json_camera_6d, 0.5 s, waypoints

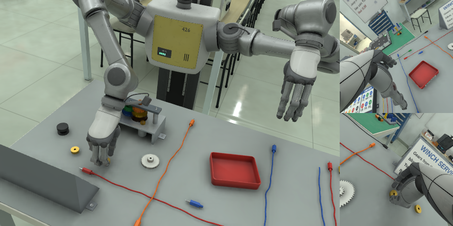R -182 128 816, -11 78 61, -36 54 -76, 22, tips 15 31 134, 25 68 135, 7 69 135, -11 47 60. L 303 -31 753, -11 78 61, 27 -57 78, 104, tips 9 10 133, 25 -112 135, 6 -113 135, -11 -113 131. Camera 648, 11 -79 -61
{"right": {"position": [-0.182, 0.128, 0.816], "rotation": [0.927, 0.302, -0.221, -0.358, 0.545, -0.758], "gripper": 0.022, "thumb": [0.015, 0.031, 0.134], "index": [0.025, 0.068, 0.135], "middle": [0.007, 0.069, 0.135], "ring": [-0.011, 0.047, 0.060]}, "left": {"position": [0.303, -0.031, 0.753], "rotation": [-0.957, -0.249, 0.150, 0.270, -0.570, 0.776], "gripper": 0.104, "thumb": [0.009, 0.010, 0.133], "index": [0.025, -0.112, 0.135], "middle": [0.006, -0.113, 0.135], "ring": [-0.011, -0.113, 0.131]}}

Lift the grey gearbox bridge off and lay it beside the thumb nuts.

{"right": {"position": [-0.157, 0.029, 0.807], "rotation": [0.928, 0.302, -0.220, -0.358, 0.546, -0.758], "gripper": 0.041, "thumb": [0.014, 0.023, 0.134], "index": [0.025, 0.079, 0.135], "middle": [0.007, 0.079, 0.135], "ring": [-0.011, 0.044, 0.070]}, "left": {"position": [0.303, -0.032, 0.753], "rotation": [-0.957, -0.250, 0.149, 0.270, -0.569, 0.777], "gripper": 0.104, "thumb": [0.009, 0.010, 0.133], "index": [0.025, -0.112, 0.135], "middle": [0.006, -0.113, 0.135], "ring": [-0.011, -0.113, 0.131]}}
